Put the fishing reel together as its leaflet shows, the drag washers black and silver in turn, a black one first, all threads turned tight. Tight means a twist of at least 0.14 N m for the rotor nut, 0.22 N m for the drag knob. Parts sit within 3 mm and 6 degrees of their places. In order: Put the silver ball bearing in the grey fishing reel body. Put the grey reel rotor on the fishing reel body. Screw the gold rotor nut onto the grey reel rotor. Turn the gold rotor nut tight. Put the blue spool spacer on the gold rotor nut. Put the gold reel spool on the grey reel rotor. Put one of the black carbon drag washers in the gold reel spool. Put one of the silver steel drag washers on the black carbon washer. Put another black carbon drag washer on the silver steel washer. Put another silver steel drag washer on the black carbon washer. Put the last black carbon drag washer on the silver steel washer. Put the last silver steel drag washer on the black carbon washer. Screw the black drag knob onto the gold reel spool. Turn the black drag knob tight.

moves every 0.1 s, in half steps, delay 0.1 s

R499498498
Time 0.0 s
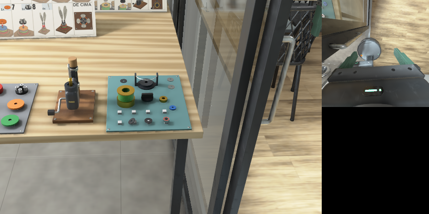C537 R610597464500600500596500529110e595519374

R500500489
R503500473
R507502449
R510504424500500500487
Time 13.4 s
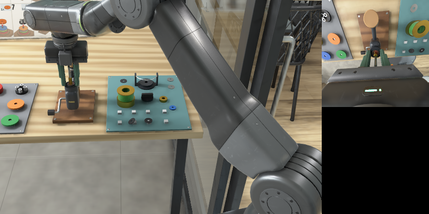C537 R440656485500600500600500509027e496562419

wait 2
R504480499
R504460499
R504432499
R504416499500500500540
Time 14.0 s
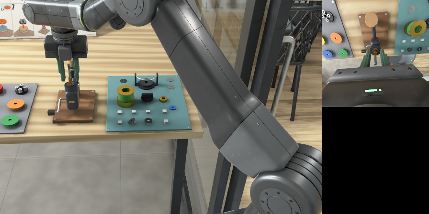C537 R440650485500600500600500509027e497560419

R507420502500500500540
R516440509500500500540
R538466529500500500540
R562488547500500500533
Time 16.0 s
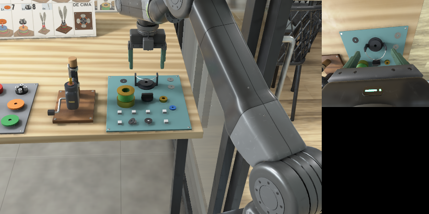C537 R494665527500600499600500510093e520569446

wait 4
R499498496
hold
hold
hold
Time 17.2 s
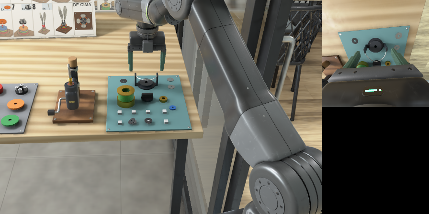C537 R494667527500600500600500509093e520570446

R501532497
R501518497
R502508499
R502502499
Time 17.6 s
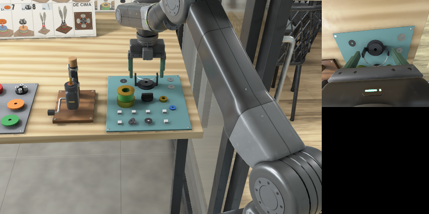C537 R494674527500600499600500509093e519573448

hold
R501498497502500499485
hold
hold
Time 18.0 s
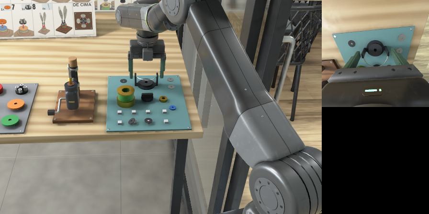C537 R494674527500600500600500509093e519573448

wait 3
R502498499500500500497
R502498499500500500497
hold
hold
R501482497
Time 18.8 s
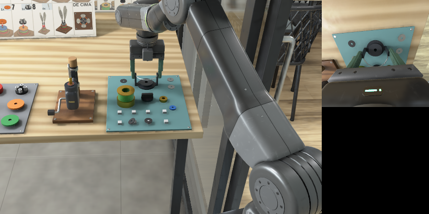C537 R494674527500600500600500509080e519573448

R501464497500498500500
R496442495501484502500
R490428491500466500500
R483422483500446500500
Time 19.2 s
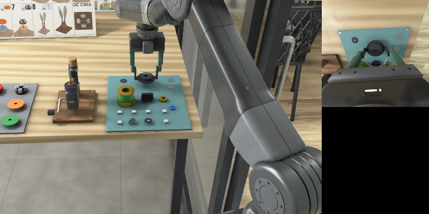C537 R494665527500600500599500517080e519570446

R475424477500432500500
R471426474500424500500
R466430472500424500500
R463432469500424500500
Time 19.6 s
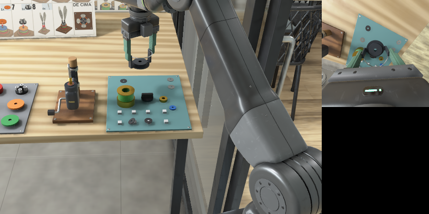C537 R489651523500600500582500557080e519562440

R460436466500424500500
R459438464500424500500
R456442463500424500500
R454444462500422500500
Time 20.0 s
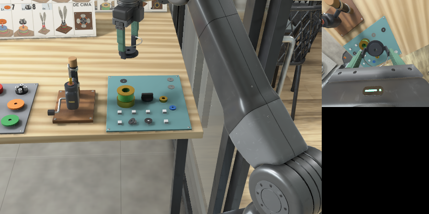C537 R479636515500600500531500595080e517556433

R453446460500422500500
R451448458500424500500
R451452458500424500500
R448454457500424500500
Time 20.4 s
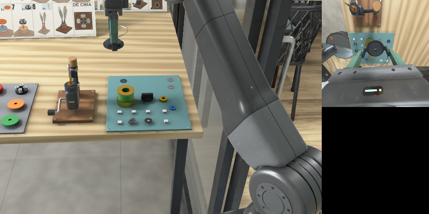C537 R468625507500600500474500597080e514553427

R447458454500424500500
R444464452500424500500
R444470452498424501500
R442480451498424501500
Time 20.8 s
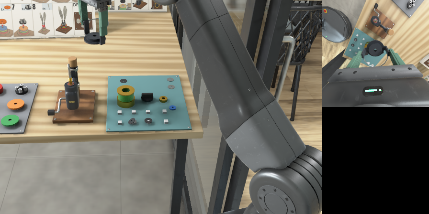C537 R456617497500600500426500567080e509551421

R441494449500424500500
R447516454500424500500
R456536461500428500500
R471550474501442502500
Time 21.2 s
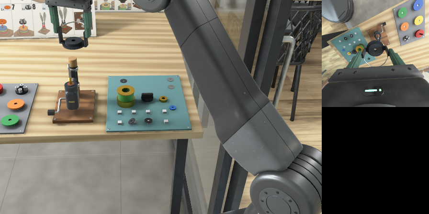C537 R443618487500600500401500517080e503553417

R486550484501460502500
R497538492500480500500
R501522497500492500500
R502508499
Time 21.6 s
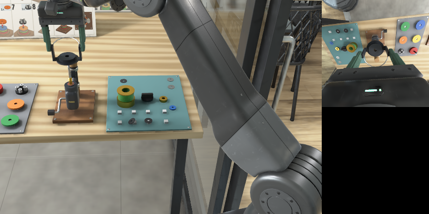C537 R440628484500600500400500491080e500554415

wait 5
R504496499
hold
R504498499
hold
hold
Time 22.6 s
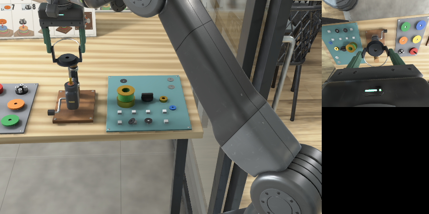C537 R440629485500600500400500491080e500554415

R504506499
R504516499
R504532499
R504542499
R504546499
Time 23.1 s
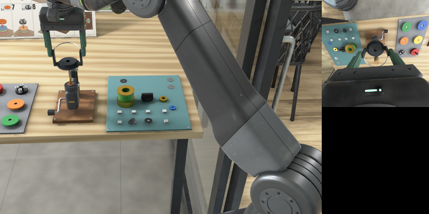C537 R440631485500600500400500491080e500555416

R504544499
R502542499
R502536499
R502526499
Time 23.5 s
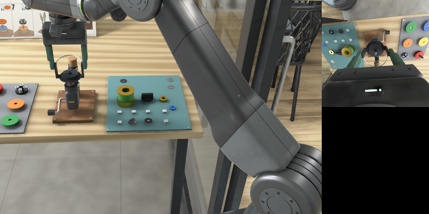C537 R440643485500600500400500491080e498557417

R504516499500500500510
R504508499
hold
hold
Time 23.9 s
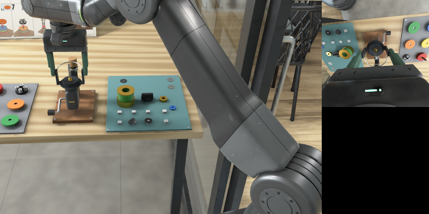C537 R440647485500600500400500491088e497559418

hold
hold
R501482497
R502464499500500500460
R504448499501500502460
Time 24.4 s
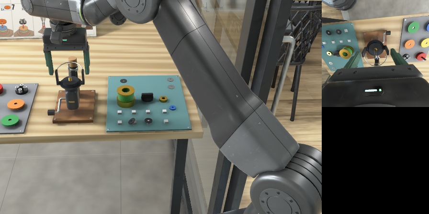C537 R440645485500600500400500491090e498558418

R511442500500502500460
R535452508500506500460
R562474518500512500481
R586494524500522500500
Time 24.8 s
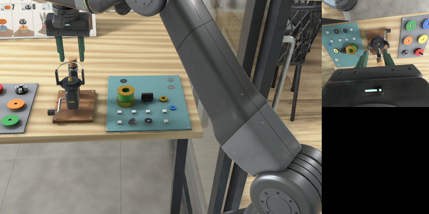C537 R445635486500600500400500494039e501554416

R600510527500528500500
R607522529500530500500
R607528529500530500500
R602536529500530500500
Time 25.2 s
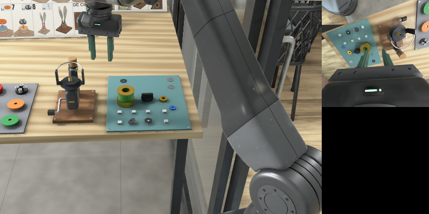C537 R466638492500600500401500514039e511548418

R600540527500530500500
R600546527500530500500
R597550526500530500500
R593558526502530499500
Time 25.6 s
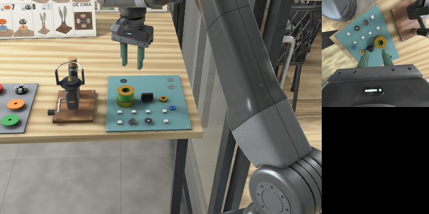C537 R487648498499600500407500536039e520546423

R586564524502530499500
R578574520499530498500
R566580518499528498500
R545574513500522500500
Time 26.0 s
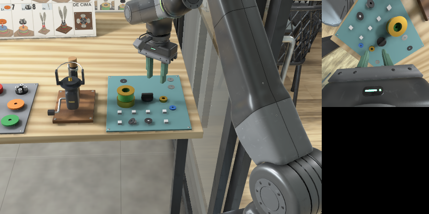C537 R504663503500600499417500556039e526549431

R527560505502514499500
R513538500502508499500
R504520499
hold
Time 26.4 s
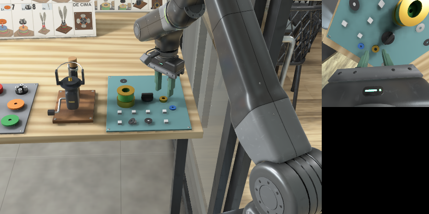C537 R509674505500600500423500564039e526554437

R501500497
R501498497
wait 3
R499500498
hold
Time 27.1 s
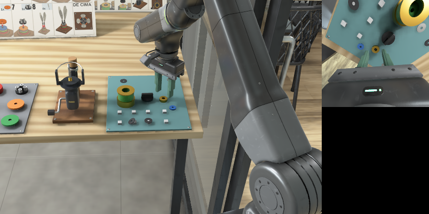C537 R509675505500600500423500564039e526555437

hold
hold
R499504498
R499510498
R501520497
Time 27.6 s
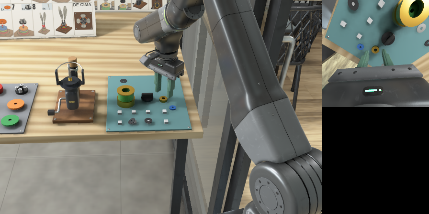C537 R509676505500600500423500564039e526555438

R501524497
R502520499
R502512499
hold
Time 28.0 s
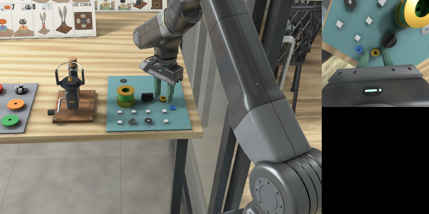C537 R509680505500600500423500564039e525558439

hold
R499498498500500500488
hold
hold
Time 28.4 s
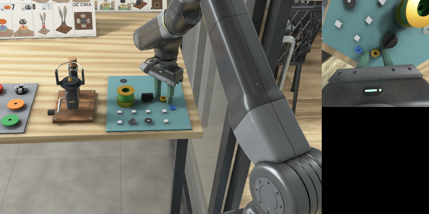C537 R509681505500600500423500564039e525558440

R502500499
R502500499500500500494
hold
R501500497
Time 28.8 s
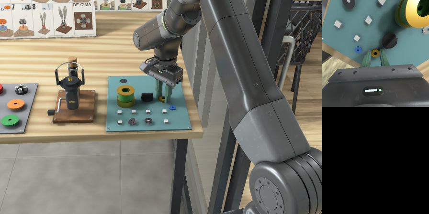C537 R509681505500600500423500564025e525558440

hold
R501500497500500500494
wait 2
R501484497
R499464498500498500500
R492436496501490502500
R480416492501480502500
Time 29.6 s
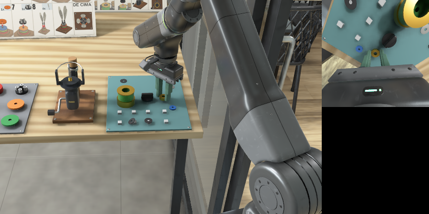C537 R509678505500600500423500563025e525556438

R464410488500470500500
R449414483499464498500
R437422480500462500500
R430428479500462500500
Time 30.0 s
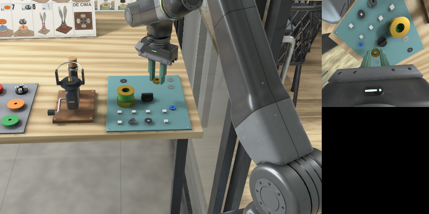C537 R501660502500600500411500546025e525548430

R425434476500462500500
R420440474498462501500
R418446473498462501500
R416450473500462500500
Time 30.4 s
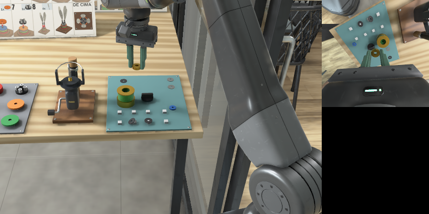C537 R485646498500600500402500519025e520545423

R413454472501462502500
R412458470501462502500
R411466471500462500500
R409472472500462500500
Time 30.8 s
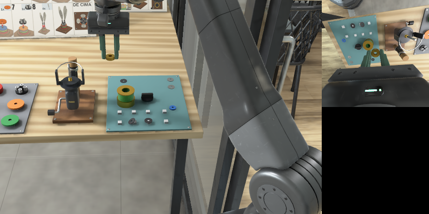C537 R466636492500600500400500491025e513546418

R409480472499462503500
R413490472499464503500
R432506478500474500500
R456518484500486500500
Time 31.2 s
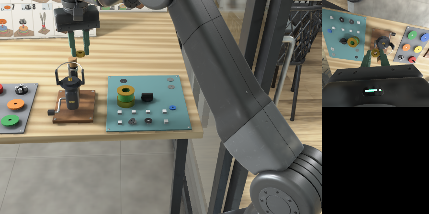C537 R446632487500600500407500463025e503552416

R480518492501494502500
R495510498
hold
R504500499
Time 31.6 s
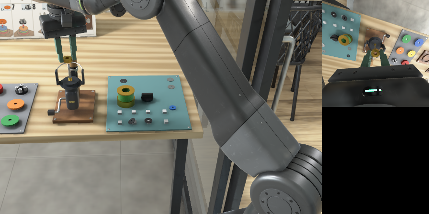C537 R440635485500600500410500457025e499556416

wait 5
R504498499
hold
hold
hold
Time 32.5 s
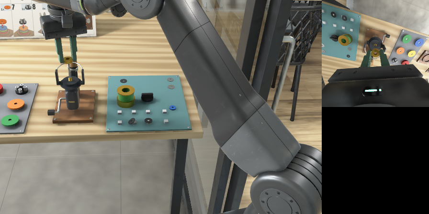C537 R440636485500600500410500457025e499556416

R504506499
R504516499
R504534499
R503548497
R503550497
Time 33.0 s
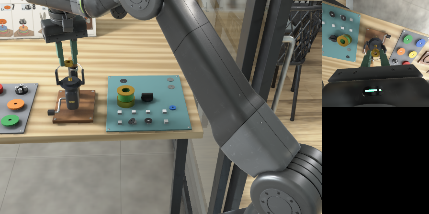C537 R440640485500600500410500457025e499557417

R502540499
R502528499
R502516499
R502506499
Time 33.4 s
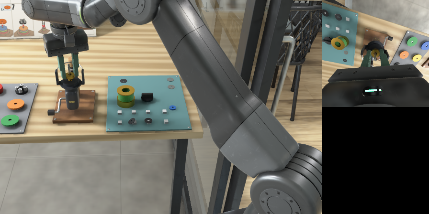C537 R440649485500600500410500457025e497559418

hold
hold
R502500499500512500500
R502500499500530500500
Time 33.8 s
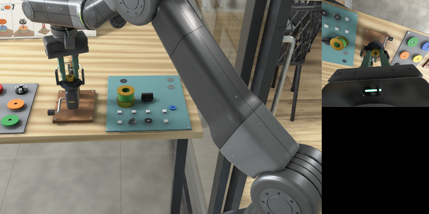C537 R440650485500600500409500458025e497560418

R502500499500564500500
R502500499500596500500
R502500499500610500500
R502500499500612500500
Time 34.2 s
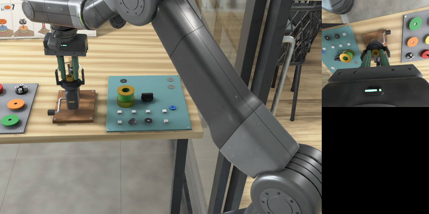C537 R440650485500600500401500510025e497560418

R502500499500612500500
R504500499500612500500
R504500499500614500500
R504500499500614500500
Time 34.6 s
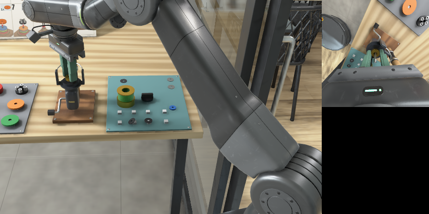C537 R440650485500600500440500580025e497560418

R504500499500612500500
R504500499500612500500
R504500499500612500500
R504500499499612498500
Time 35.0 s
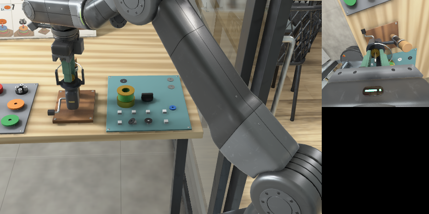C537 R440650485499600500519500598025e497559418

R504500499499612498500
R504500499500612500500
R504500499500612500500
R504500499500612500500
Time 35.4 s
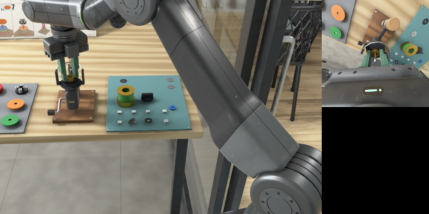C537 R440650485500600500586500552025e497560418

R504500499500612500500
R504500499500612500500
R504500499500612500500
R502500499500612500500
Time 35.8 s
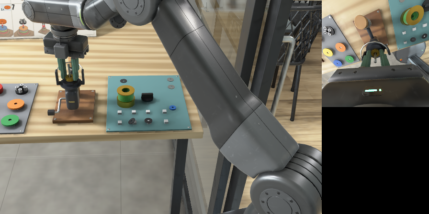C537 R440650485500600500596500472025e497560418

R502500499500610500500
R502500499500610500500
R502500499500612500500
R502500499500612500500
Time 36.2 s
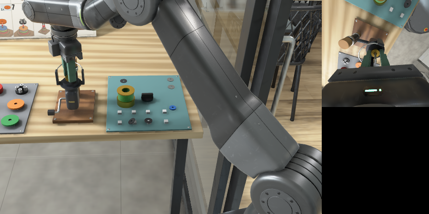C537 R440650485500600500544500410025e497560418

R502500499500612500500
R502500499500606500500
R502500499500578500500
R502500499500546500510
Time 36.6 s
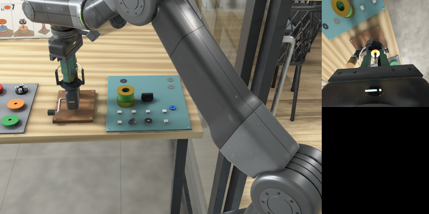C537 R440650485500600500468500405025e497560418

R502498499500522500506
R502496499
hold
hold
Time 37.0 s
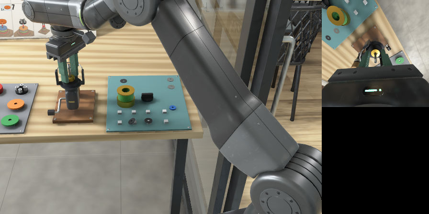C537 R440651485500600499454500411034e497560419

hold
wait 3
R504498499500472500500
R504498499500440500500
R502498499501414502500
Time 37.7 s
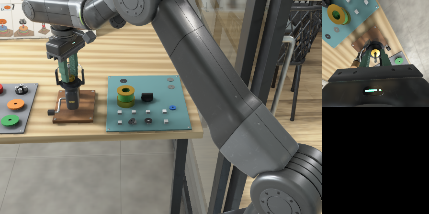C537 R440650485500600500456500410031e497560418

R502498499501398502500
R504498499500390500500
R504498499500388500500
R501498497500388500500
